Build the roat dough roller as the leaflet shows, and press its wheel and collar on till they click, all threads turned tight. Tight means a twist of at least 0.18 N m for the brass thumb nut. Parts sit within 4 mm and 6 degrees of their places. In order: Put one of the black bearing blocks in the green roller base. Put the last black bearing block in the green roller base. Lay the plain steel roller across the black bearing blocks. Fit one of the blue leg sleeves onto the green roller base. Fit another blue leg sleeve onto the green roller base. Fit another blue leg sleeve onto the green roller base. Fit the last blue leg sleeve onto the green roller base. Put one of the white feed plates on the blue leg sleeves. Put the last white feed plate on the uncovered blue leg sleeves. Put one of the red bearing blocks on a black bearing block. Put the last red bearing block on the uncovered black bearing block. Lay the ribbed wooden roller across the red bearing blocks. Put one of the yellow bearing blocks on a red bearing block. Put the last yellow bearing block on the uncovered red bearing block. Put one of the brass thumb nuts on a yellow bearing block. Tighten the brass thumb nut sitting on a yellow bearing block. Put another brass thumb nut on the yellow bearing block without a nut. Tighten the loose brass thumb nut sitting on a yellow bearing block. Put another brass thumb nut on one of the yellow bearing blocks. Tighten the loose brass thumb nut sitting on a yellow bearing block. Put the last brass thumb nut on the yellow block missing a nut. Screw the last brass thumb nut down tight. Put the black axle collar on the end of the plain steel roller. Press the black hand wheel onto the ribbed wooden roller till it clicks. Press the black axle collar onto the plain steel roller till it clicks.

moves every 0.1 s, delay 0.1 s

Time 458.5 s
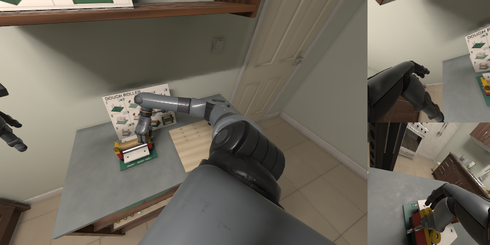C547 R448646357499600500465500406031t516523623i526570624m506570625r487540566e533586345 L380572304500600499580499440096t517513622i529394623m506393625r482393621e388532201 E447547

R501499500
hold
hold
hold
Rt500501500i500499500m500498500
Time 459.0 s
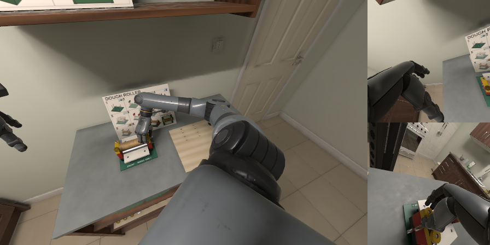C547 R449646357499600500465500406031t516523623i526570624m506570625r487540566e533586345 L380572304500600499580499440096t517513622i529394623m506393625r482393621e388532201 E447547

Rt500506500i499494500m500493500
Rt500511500i499489500m500489500
Rt501507499i500497500m500497499
Rt502516495i500495498m500493496r500500497
Rt503523491i499492496m500490494
Rt502518494i500494498m500491496r500500497
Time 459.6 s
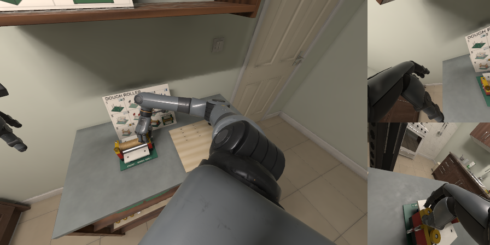C547 R449646357499600500465500406018t517530623i525564624m506565625r487540566e533586345 L380572304500600499580499440096t517513622i529394623m506393625r482393621e388532201 E447547

Rt502523492i499489497m500485495r500500497
Rr500500497
R500499500r500500497
Rt503524491m500486494r500500497
hold
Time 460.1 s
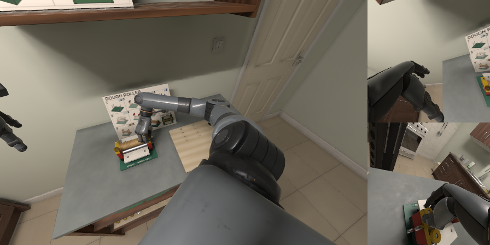C547 R449646357499600500465500406016t517531623i525562624m506565625r487540560e533586345 L380572304500600499580499440096t517513622i529394623m506393625r482393621e388532201 E447547

Rr500501498
hold
hold
Rr500501499
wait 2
R500499500500524500500
R500499499500543500500
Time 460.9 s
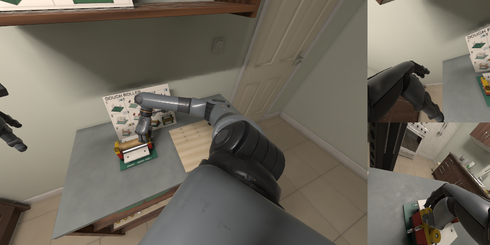C547 R449646357499600500461500408016t517531623i525562624m506565625r487542557e533586345 L380572304500600499580499440096t517513622i529394623m506393625r482393621e388532201 E447547

R500498500500532501500t504527489i499488496m500484493r500501499
Rt504528487i499489495m500481491
R497499503500503500500t505530486i499489495m500477489
hold
Ri499490496
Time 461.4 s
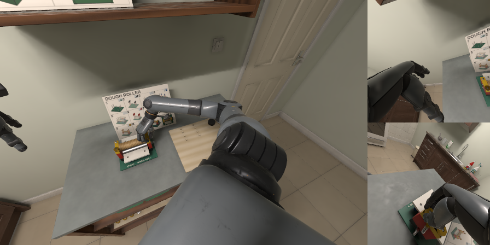C547 R449646356500600499430499428012t516534622i525558623m506566625r486543556e545585343 L380572304500600500580499440096t517513622i529394623m506393625r482393621e388532201 E447547

Rt504524490i499493497m500483492
Rt501508497i500498499m500494498
Rt500499500i500501500m500501500
Rt500499500i500501500
Rt500499500i500501500m500501500
Rt500499500i500501500m500502500
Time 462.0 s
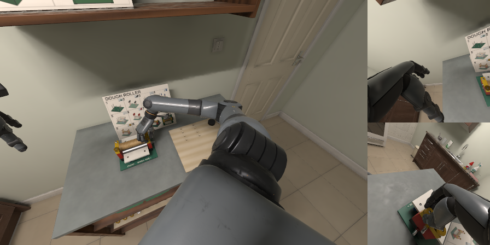C547 R449645356499600500430499429017t516531623i525562623m506568625r486543556e545585343 L380572304500600500580499440096t517513622i529394623m506393625r482393621e388532201 E447547

Rt500494500i500504500m500505500r500499502
Rt500492500i501507500m500503499r500499505
Rt500493501i501508501m500500499r500499505
Rt501497501i500505501r500499505
Ri500501501m500499500r500499505
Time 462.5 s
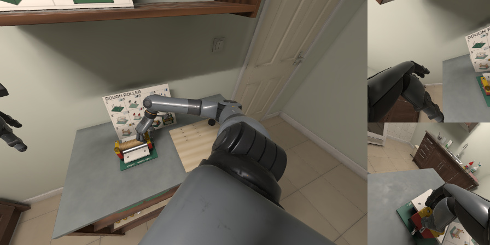C547 R449645357499600500430500429031t516523623i526571624m506571624r487542561e545585343 L380572304500600499580499440096t517513622i529394623m506393625r482393621e388532201 E447547

Rr500499504
Rr500499503
hold
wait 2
R500500501500477500500
R500500501500457500500
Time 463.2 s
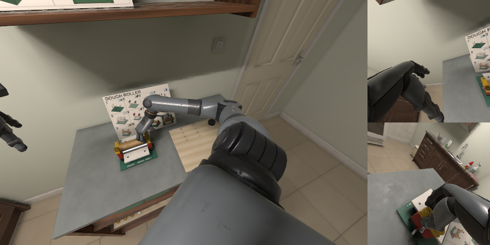C547 R449645357499600500430500429031t517523624i526571625m506571624r487540566e545585343 L380572304500600499580499440096t517513622i529394623m506393625r482393621e388532201 E447547

R497499501500467500500
R498500500
R501500499500498500500
hold
R501499500
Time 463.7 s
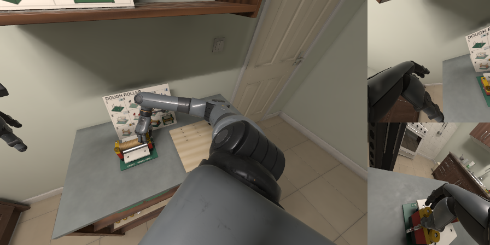C547 R449646357499600500465500406031t517523624i526571625m506571624r487540566e534586345 L380572304500600499580499440096t517513622i529394623m506393625r482393621e388532201 E447547

Rt500503500i500497500m500497500
Rt500508500i499491500m500492500
Rt500504500i500496500m500497500
Rt501510498i500495499m500496499r500500499
Rt502521493i499490496m500491496r500500497
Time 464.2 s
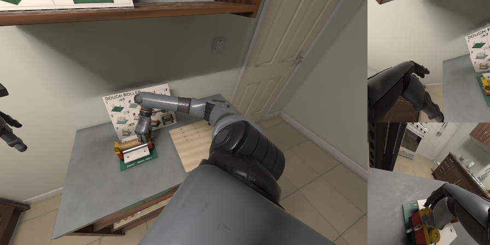C547 R448645357499600500465499406021t517528624i525566625m506566625r487540566e533586345 L380572304500600499580499440096t517513622i529394623m506393625r482393621e388532201 E447547

Rt504533486i499484494m500485493
Rt503525490i499487496m500488495r500500497
Rt504523491i499488496r500500497
Rt504526489i499486495m500487494r500500497
Rt505529487i499484494m500485493r500500497
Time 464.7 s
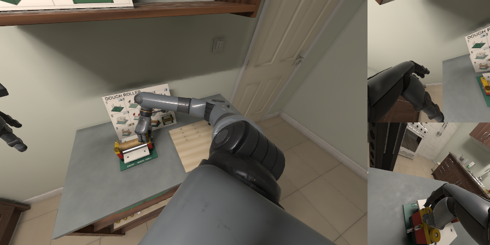C547 R448646357499600500465499406016t516532623i525564624m506565624r487540562e533586345 L380572304500600499580499440096t517513622i529394623m506393625r482393621e388532201 E447547

Rt505531486m500484493r500500497
hold
Rr500501498
hold
R500499499
Rr500501499
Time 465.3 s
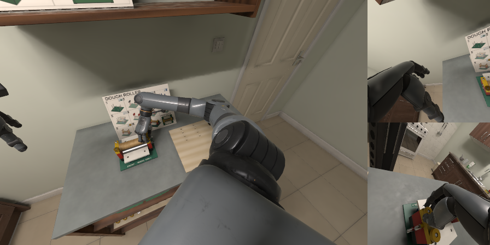C547 R448646357499600500465499406015t516533623i525564624m506565624r487542557e533586345 L380572304500600499580499440096t517513622i529394623m506393625r482393621e388532201 E447547

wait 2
R500499499500523500500
R500499498500543500500
R500498499500533501500t507531485r500501500e531496496
hold
R498499502500502500500t506529486i499487495m500482491
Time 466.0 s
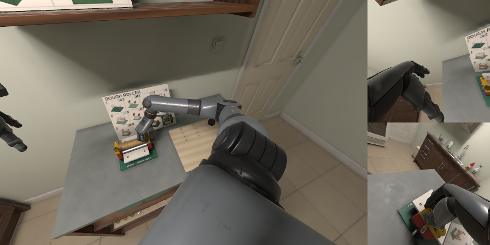C547 R448645357499600500430499428013t517534622i525561623m506566624r486543556e543585344 L380571304500600500580500440096t517513622i529394623m506393625r482393621e387532201 E447547

hold
R498499502500503500500
R498499502500514500500
R498499502501523500500
R498498502501518501500
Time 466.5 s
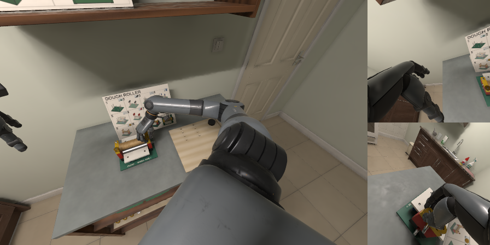C547 R449646356500600499421500439013t517534622i525561623m506566624r486543556e546585343 L380571304500600499580499440096t517513622i529394623m506393625r482393621e388532201 E447547

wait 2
Ri499489496m500481491
Rt505523491i499492497m500485494
Rt502508498i500497499m500495498
Rt500499500i500501500m500501500
R498499503t500499500i500501500m500501500
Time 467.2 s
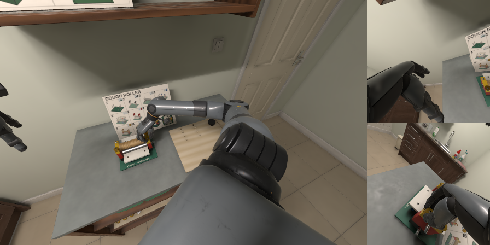C547 R449645356499600500415499447015t516533622i525561623m506567624r486543556e550584342 L380571304500600500580499440096t517513622i529394623m506393625r482393621e388532201 E447547

R499499503500501500500t500499499i500501500m500502500
R499500502t500499499i500502500m500502500
Rt500495500i500505500m500504500r500499502
Rt500493501i501507500m500503500r500499505
Ri501507501m500501500r500498506
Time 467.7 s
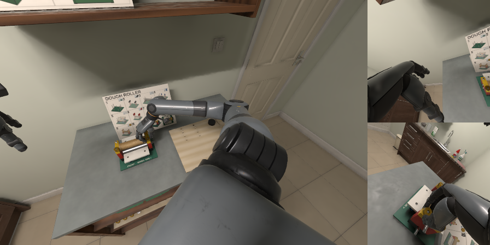C547 R448645357499600500414499448023t516529622i525565624m506570624r486543557e550584342 L380572304500600499580499440096t517513622i529394623m506393625r482393621e388532201 E447547

Ri500503501m500499500r500498506
Rr500499505
Ri500499500
Rt501500500r500500502
hold
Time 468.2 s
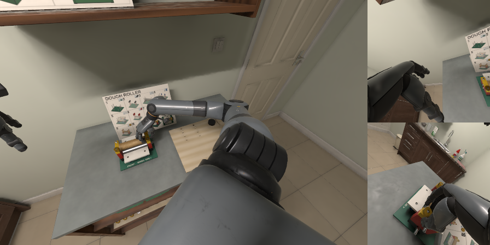C547 R448645357499600500414499448031t516523623i526571625m506571624r487540566e550584342 L380572304500600499580499440096t517513622i529394623m506393625r482393621e388532201 E447547

hold
hold
hold
R501501500
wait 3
R500499501501482500500
R499499502501463500500
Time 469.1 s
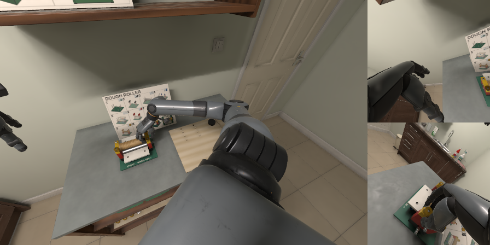C547 R449646357499600500414499448031t517523623i526571625m506571624r487540566e550584342 L380572304500600499580499440096t517513622i529394623m506393625r482393621e388532201 E447547

R498499501500456500500
R498500500500458500500
R499500499500474499500
R500499499500491499500
hold
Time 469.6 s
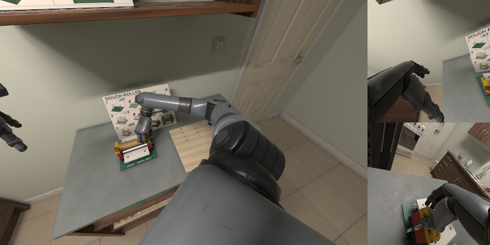C547 R448646357499600500464500407031t517523623i526571625m506571624r487540566e534585345 L380572304500600499580499440096t517513622i529394623m506393625r482393621e388532201 E447547

hold
Rt500502500i500498500m500498500
Rt500507500i499492500m500492500
Rt500511500i499489500m500489500
Rt500502500i500499500m500499500
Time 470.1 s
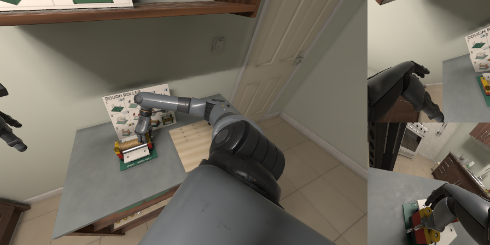C547 R448645357499600500465500406026t517525623i525568625m506568624r487540566e533585345 L380572304500600499580499440096t517513622i529394623m506393625r482393621e388532201 E447547

Rt501510497i500496498m500497498r500500498
Rt503524490i499489495m500491494r500500497
Rt503527489i499486495m500487494r500500497
Rt503524490r500500497
Rt504527489i499484495m500484494r500500497
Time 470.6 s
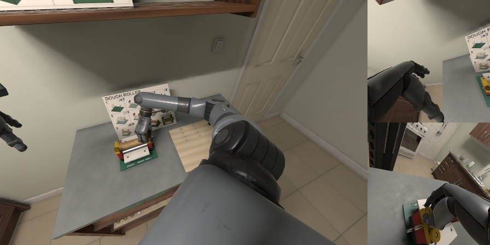C547 R448646357499600500465500407015t517533622i525564624m506565623r487540564e533585345 L380572304500600499580499440096t517513622i529394623m506393625r482393621e388532201 E447547

Rt504529487i499483494m500484493r500500497
Rr500500497
R500500500500503500500
R501500500500523500500r500501498
R501500500500541500500t505531486i499483494m500484493r500501498
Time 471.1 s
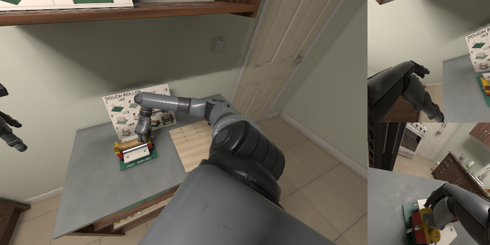C547 R448646357499600500463500407015t516533622i525564624m506564624r487540559e533585345 L380572304500600499580499440096t517513622i529394623m506393625r482393621e388532201 E447547

R500499500500531501500
R499499501500512501500t511531486m500482492r500501499
hold
hold
Rt510524491i499487496m500486494
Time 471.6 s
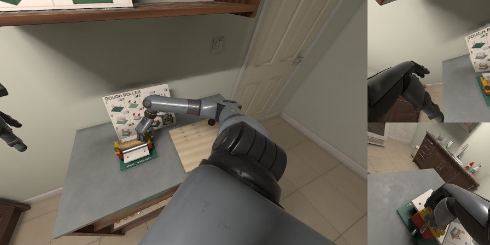C547 R448646357499600500430499428015t512532622i525563624m506565624r487542557e544585343 L380572304500600499580499440096t517513622i529394623m506393625r482393621e388532201 E447547

Rt502509498i500495499m500496499
Rt499500500i500500499m500501500
Rt499499500i500501500m500502500
Rt500499500i500501500m500502500
Rt500498499i500502500m500502500
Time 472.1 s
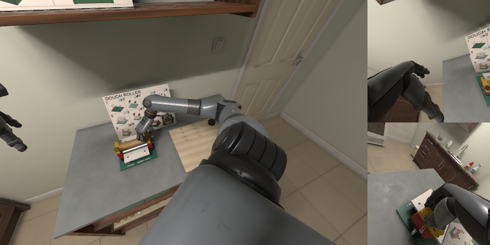C547 R448645357499600500430499429019t511530623i525565624m506566624r487542557e544585343 L380572304500600499580499440096t517513622i529394623m506393625r482393621e388532201 E447547

Rt501493500i500505500m500505500r500499502
R501500500t503493501i501506500m500504500r500499505
Rt504495501i500504500m500501500r500498506
Rt504498501i500501500r500499506
Ri500499500r500500504
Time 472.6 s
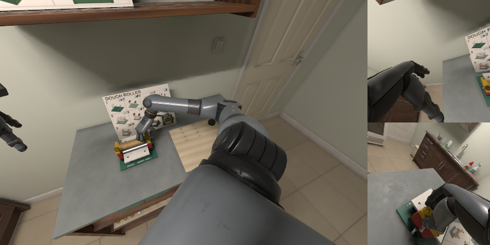C547 R448645357499600500430499429031t514523623i526572624m506571624r487540562e544585343 L380572304500600499580499440096t517513622i529394623m506393625r482393621e388532201 E447547

Rr500500503
Rt501500500
Rm500501500r500500501
hold
R500499500t500498500i500502500m500503500
R501493500
R504485499500502501500i500502500
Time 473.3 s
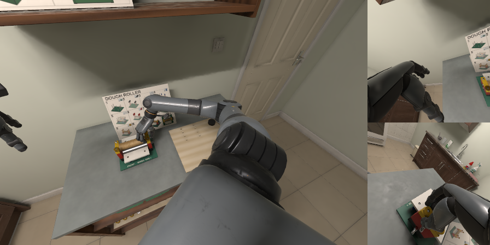C547 R448645357499600500430499429032t517522623i526571624m506571624r487540566e544585343 L380572304500600499580499440096t517513622i529394623m506393625r482393621e388532201 E447547

R516477500500508501500e525481501
R529475501500515500500
R542486500500521500500
R550499500499525500500e556456483
R548505501499525500500e544452483
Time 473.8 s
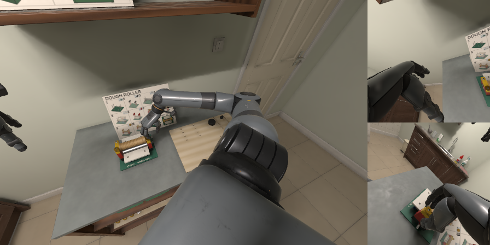C547 R460636357498600501417499445036t516521623i526573624m506573624r487540567e561574341 L380572304501600499580499440096t517513622i529394623m506393625r482393621e388532201 E447547

R541505500499522500500
R535506499499519500500e528469481
R536507498499518499500e531495473
R543507499500522499500e541518457
R551507501500526499500e544522446
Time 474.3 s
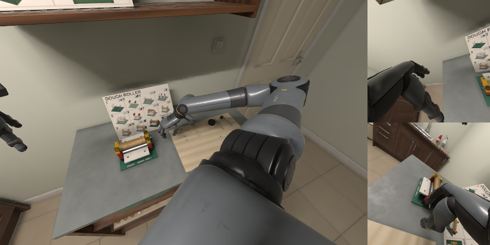C547 R482638357498600500402499482036t516521623i526573624m506573624r487540567e581556330 L380572304501600499580499440096t517513622i529394623m506393625r482393621e388532201 E447547

R557507502500529500500e540530433
R560508502500530500500e532543419
R561509501500531499500e518550410
R560509501500532499500e501550410
R560510501500532499500e485549415
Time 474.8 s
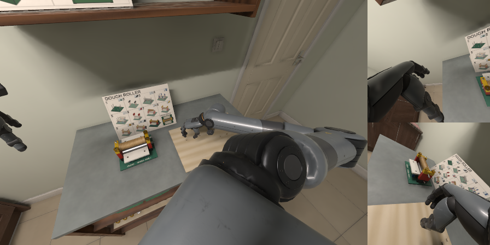C547 R517642359499600501409499542036t516521623i526573624m506573624r487540567e599580281 L380571304500600499580499440096t517513622i529394623m506393625r482393621e388532201 E447547

R560510501499532499500e471546425
R560511500498532499500e471531440
R560511499499531499500e477515455
R560511500499531499500
R560511500499532500500
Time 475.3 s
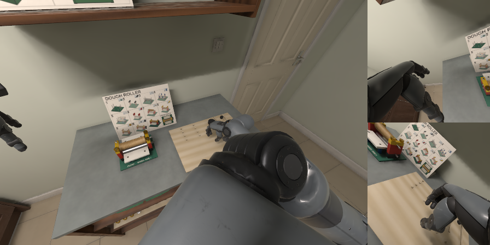C547 R548646358500600501445499583036t516521623i526573624m506573624r487540567e588593254 L380571304500600499580499440096t517513622i529394623m506393625r482393621e388532201 E447547

R557514500499531500500
R552518500499528500500
R538528500499521500500
R522537500500513500500
R508534500500506500500
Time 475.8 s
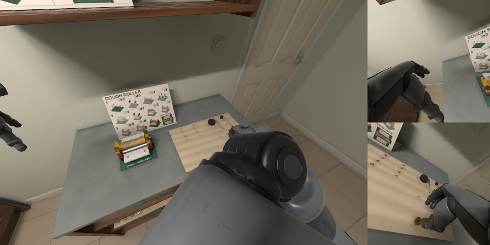C547 R577654358500600500495500600036t516521623i526573624m506573624r487540567e579599245 L380571304500600499580499440096t517513622i529394623m506393625r482393621e388532201 E447547

R500523500
R498512500
R498506500
R499503500
hold
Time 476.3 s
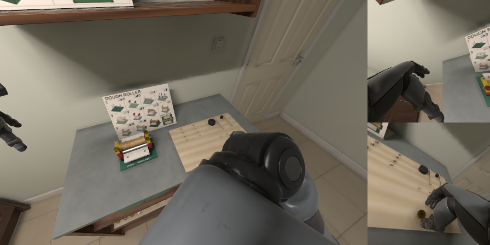C547 R580665358500600500500500600036t516521623i526573624m506573624r487540567e575603246 L380571304500600499580499440096t517513622i529394623m506393625r482393621e388532201 E447547

hold
hold
hold
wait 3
R499505499500500499500
R499510499
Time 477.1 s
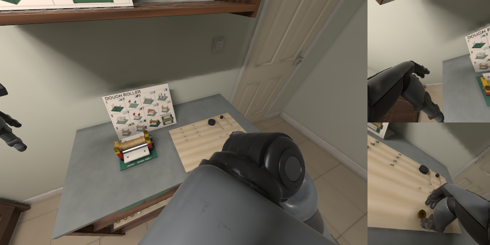C547 R580665358500600500500500600036t516521623i526573624m506573624r487540567e575603246 L380571304500600499580499440096t517513622i529394623m506393625r482393621e388532201 E447547

R499513499
R500513500
R500511500
R500507500
R500504500
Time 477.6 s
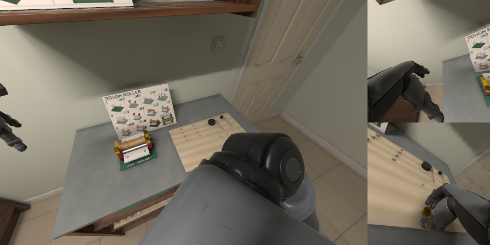C547 R579672357501600500500500600036t516521623i526573624m506573624r487540567e573605247 L380571304500600499580499440096t517513622i529394623m506393625r482393621e388532201 E447547

hold
hold
Rt500503500i500498500m500497500
Rt500509500i499492500m500492500
Rt501512500i499489500m500488500
Rt501511500i499489500m500489500
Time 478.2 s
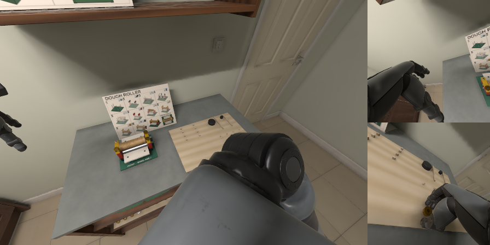C547 R579672357501600500500500600030t516523624i526570625m506570625r487540567e573605247 L380571304500600499580499440096t517513622i529394623m506393625r482393621e388532201 E447547

Rt501506499i500498499m500497499
Rt502515495i500495498m500496497r500500497
Rt503524491i499491496m500492495
Rt502523491i499489496m500490495r500500497
Rt502522492i499486496m500488495r500500497
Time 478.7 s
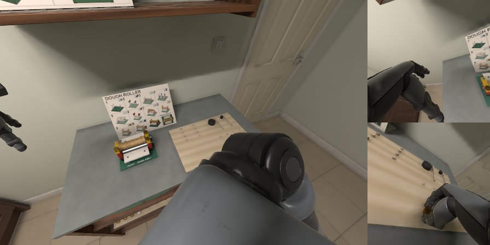C547 R579672357501600500500500600016t517532623i525565624m506564624r487540564e573605247 L380571304500600499580499440096t517513622i529394623m506393625r482393621e388532201 E447547

Rr500500497
Rr500500497
Rr500500497
hold
R500498500r500501498
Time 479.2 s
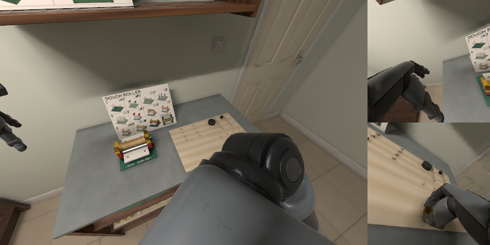C547 R579672357501600500500500600015t517532623i525564625m506563624r487540560e573605247 L380571304500600499580499440096t517513622i529394623m506393625r482393621e388532201 E447547

R500492500
R500483500
R500468500r500501499
R497456500500499500500
R481456499500493500500
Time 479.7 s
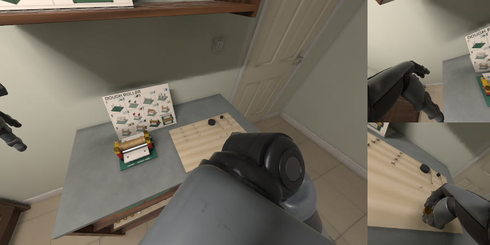C547 R579665357501600500500500600015t517532623i525564625m506563624r487541558e574603245 L380571304500600499580499440096t517513622i529394623m506393625r482393621e388532201 E447547

R464463498500487500500
R450476498499482500500
R441489498499478500500
R437494498500476500500
R436494498500476501500
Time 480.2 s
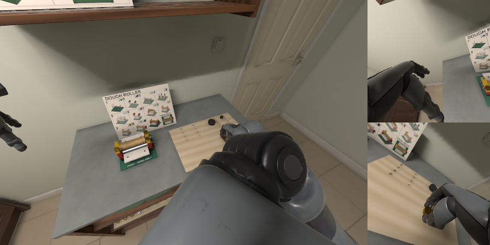C547 R558648357502600500474501597015t517532623i525564625m506563624r487542557e581598247 L380571304500600499580499440096t517513622i529394623m506393625r482393621e388532201 E447547

R436494498500477501500
R436494498500477500500
R437493498499476500500e502511538
R437491498499476501500e499512544
R437490498500477501500
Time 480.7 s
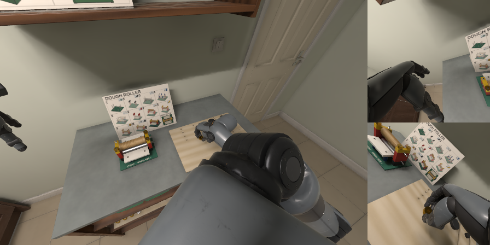C547 R520645357502600500431501573015t517532623i525564625m506563624r487542557e584603268 L380571304500600500580499440096t517513622i529394623m506393625r482393621e388532201 E447547

R437489498500477501500
R437488498500477501500
R437488498500477500500
R437489497500476500500
R437489498499476501500
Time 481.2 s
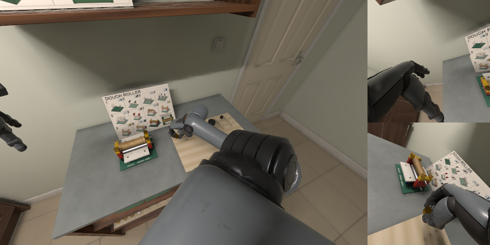C547 R488639356502600501409501541015t517532623i525564625m506563624r487542557e578607292 L380571304500600499580500440096t517513622i529394623m506393625r482393621e388532201 E447547

R437490498499477501500
R437492498500477501500
R436495498500477501500e446500541
R436497497500477501500e441499535
R435498497500477501500
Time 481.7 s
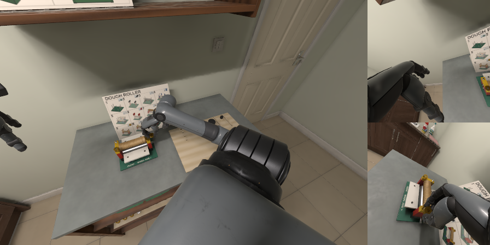C547 R454635355502600500400502497015t517532623i525564625m506563624r487542557e555608321 L380571304500600499580499440096t517513622i529394623m506393625r482393621e388532201 E447547

R435499497499476501500
R435499497499476501500
R436500497500477501500
R441503497500479502500
R450506496500483501500
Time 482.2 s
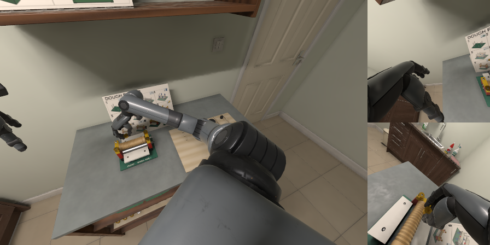C547 R419635354502600500412501453015t517532623i525564625m506563624r487542557e518601335 L380571304500600499580499440096t517513622i529394623m506393625r482393621e388532201 E447547

R469510497500490501500
R488513498500496501500
R498511499
hold
R500501500500500501500
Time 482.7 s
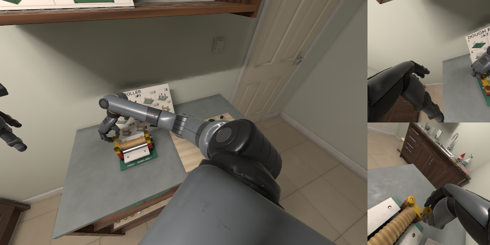C547 R404640353501600499421501438015t517532623i525564625m506563624r487542557e501595334 L380571304500600499580499440096t517513622i529394623m506393625r482393621e388532201 E447547

hold
hold
hold
hold
R500500500498500499500
